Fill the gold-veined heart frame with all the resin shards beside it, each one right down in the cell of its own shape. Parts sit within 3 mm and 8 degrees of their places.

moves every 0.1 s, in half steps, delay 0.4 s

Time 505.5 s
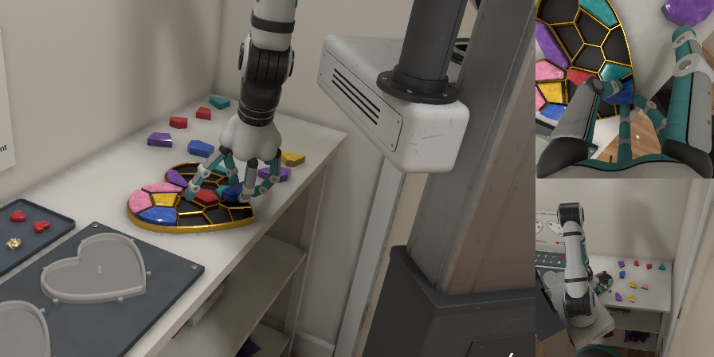C529 R504622460495598517571516431028t500481647i594469643m513518646r486519648l407470643e521460447

R504512499502492499500
R502516499
R500516500500498500500
R503510501
Rm498497498r505492496
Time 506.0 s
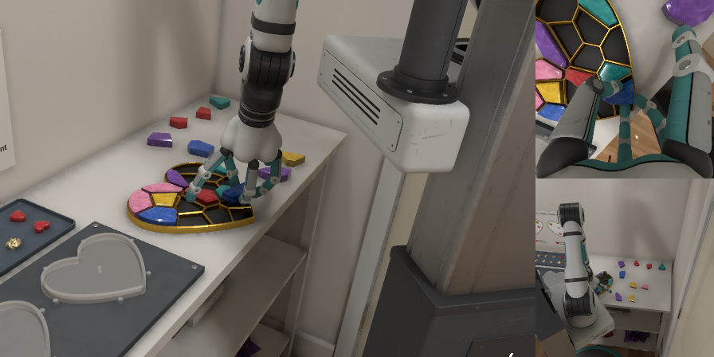C529 R504624460495598517573516433028t500481647i594469643m513518646r486519648l407470643e520461447

hold
hold
R502500499500502500500t500503498m499498499r502496498
Rt500501500m500500501r500500501
R502500499500502500500t500499500m500501500r500501500
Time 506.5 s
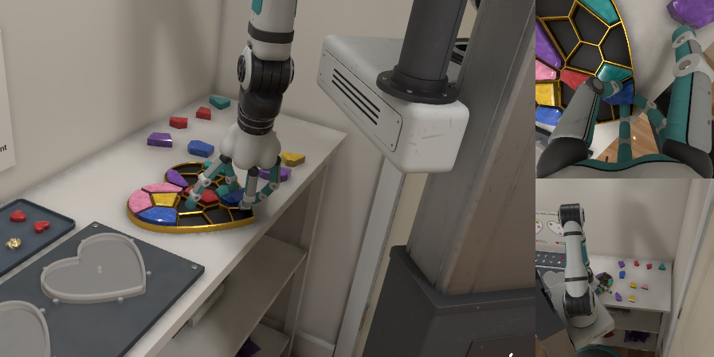C529 R504626460495598517574516434028t500481647i594469643m513518646r486519647l407470643e518463448

Rt500499500m500501500r500501500
Rt500498500m501501499r500500499
Rt500498500i501500499r499500499l499500499
Rt500494500i502499499m503504500r497503499l498499499
Rt500488500i510497494m505506501r495506499l489496494
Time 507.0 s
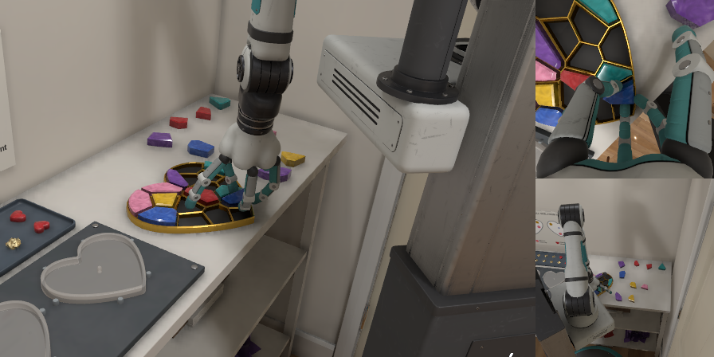C529 R504626460495598517573516433030t500480647i594469643m513519647r486521648l407470643e518463447

R502498499t500483499i512496492m507509500r494507499l488496493
R503496501t500481499i512496491m506508500r495506499l489496493
R506490506498502501500t500491500i510497492m503505500r498503500l490497492
R510484512494506500500t500500501i507498494m501501500
R512482517492512500500t500505501l494498495
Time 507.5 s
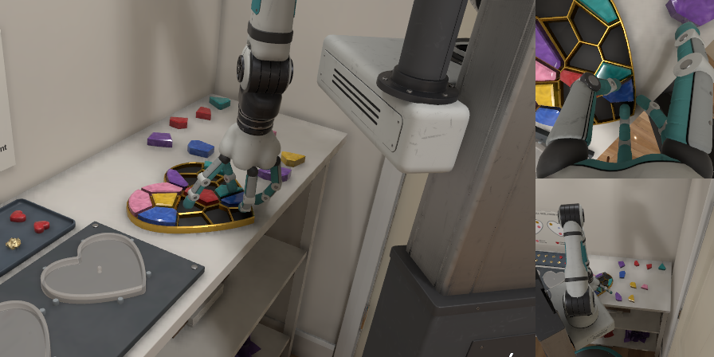C529 R504626460495598517573516433046t500470646i601467638m518525647r481525647l398467638e518463447

R513484523494514500500i503499498
R516486524494514500500
R518486524494516500500
R518486524494516500500
R516490524494516500500
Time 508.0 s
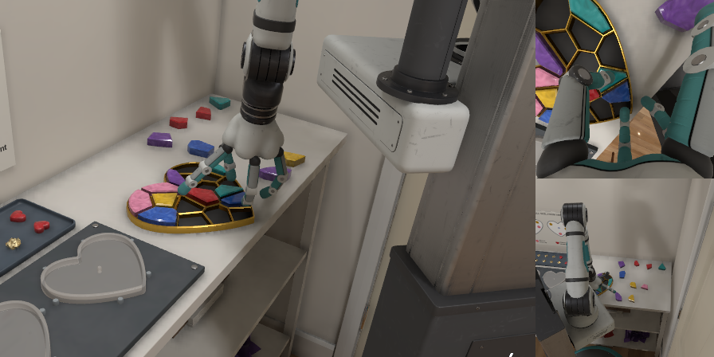C529 R506623464496599513568512427055t500464647i612464630m521529646r479528647l387463629e522460452

R516496526494516500500
R516498526496514499500
R516498526495514497500
R518500526495516497500e508502527
R516500526496516499500e519504521
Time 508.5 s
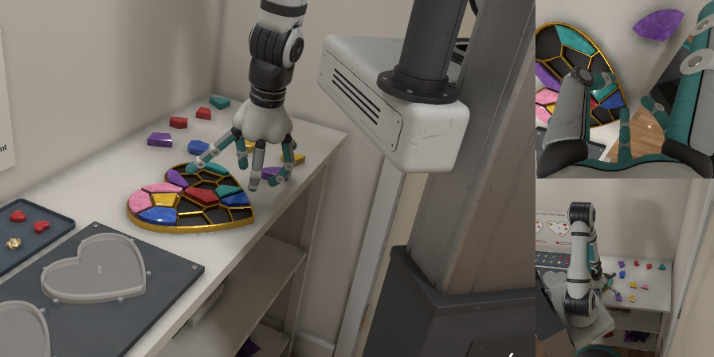C529 R509620471497600508556508418055t500465647i613463629m521529646r479528647l387463629e528457459

R520494530496518499500e527500521
R521486533494518500500
R529498546494526500500
R538508568494542500500
R538510568494544500500
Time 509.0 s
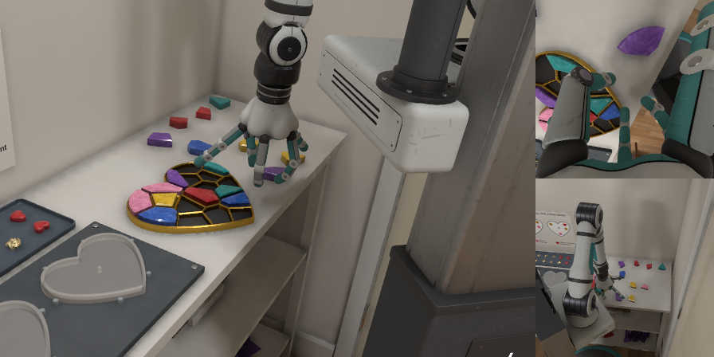C529 R513620477499600505545505411055t500465647i613463629m521529646r479528647l387463629e530458465

R530506549496532499500
R516502526500516500500
R509500508502506499500
hold
hold
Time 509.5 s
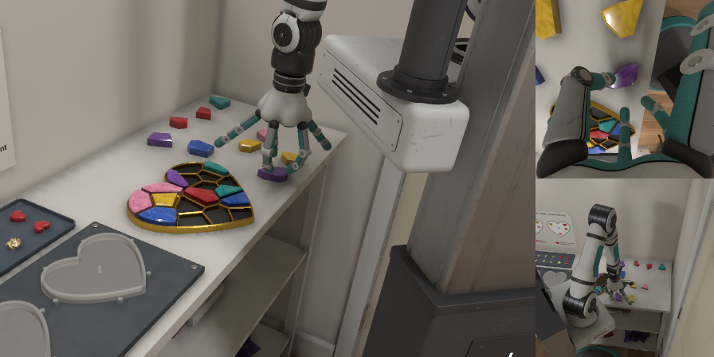C529 R521622492500600499516499401055t500465647i613463629m521529646r479528647l387463629e537459478

hold
hold
R501498497
hold
hold
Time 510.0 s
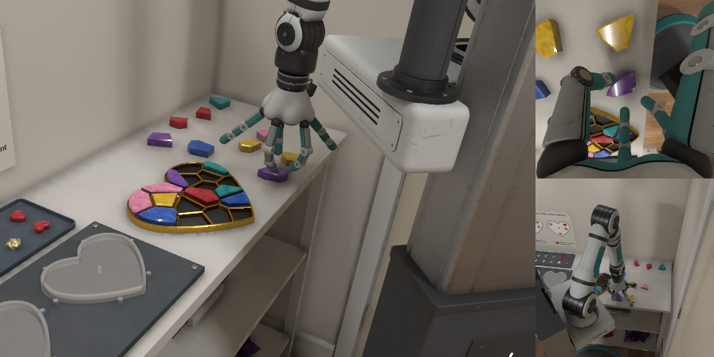C529 R521622493500600500514500401055t500465647i613463629m521529646r479528647l387463629e537460479

hold
R502514499t500503500m498497500r502497500
R501530497t500505500m497496500r503496500
R499536498501498502500t500505500r503496500
R502528499t500505500m497496500r503496500
R504514499t500505500m497496500r503496500
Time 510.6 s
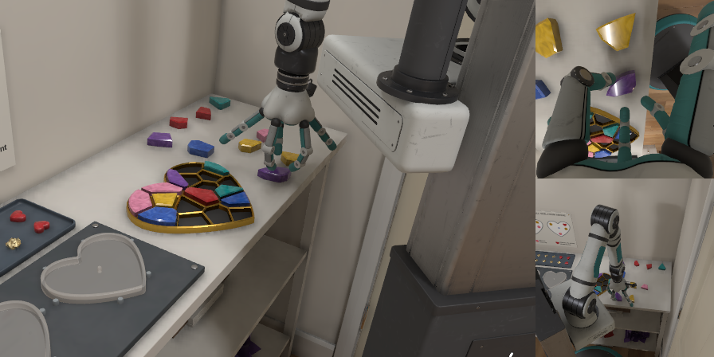C529 R521622493500600500514500401054t500465647i613463629m521529646r479528647l387463629e537461479

Rt500505500m497496500r503496500
Rt500505500m497496500r503496500
Rt500505500m497496500r503496500
R502500499t500501500m497496500r502498500
Rt500503499m499498499r502498499
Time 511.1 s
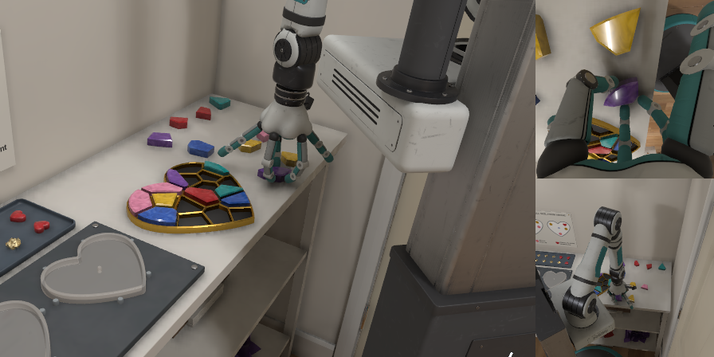C529 R521629493500600500515500401040t500473647i613463629m517523647r484523647l387463629e533466482

Rt500506497i497501503m497496497r503495497l503501503
R502498499i494502505l506502505
R502490499t500507497i494502505m497495498r504494497l507502506
R499478498i494502505l506502505
R489464497500496500500i494502505r503495498l506502505
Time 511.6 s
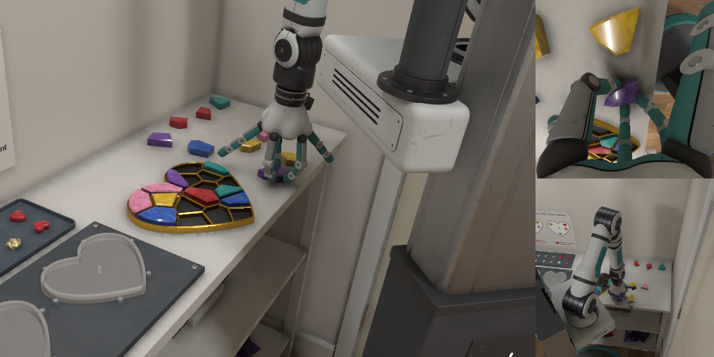C529 R521629493499600500515500401034t500476647i613464629m515521647r485520647l387463629e533466482

R473456494500492500500i494502505l506502505
R443464490500482500500i494502504l505502504
R413480489499472498500i497501502l502501501
R385494487499466498500
R372502485500464500500i497501502
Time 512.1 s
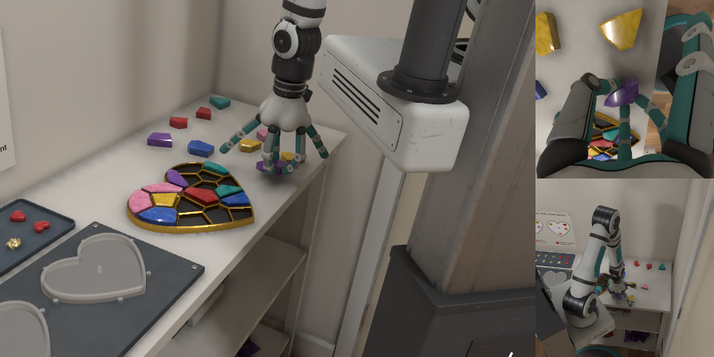C529 R518623492499600500518500402033t500476647i603467637m515520647r486520647l397466637e535461478

R378506483501464502500l503501502
R395508486499468503500l505501503
R428508489499476503500
R456506495501486502500
R482502497501494502500i499500500l502501501
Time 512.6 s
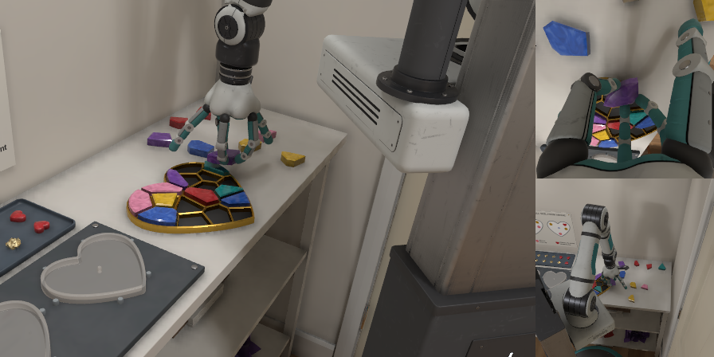C529 R489622489501600500546500411033t500476647i598468641m515520647r486520647l400467639e524465469

hold
hold
Ri497501501l502501501
hold
R501504497500498500500
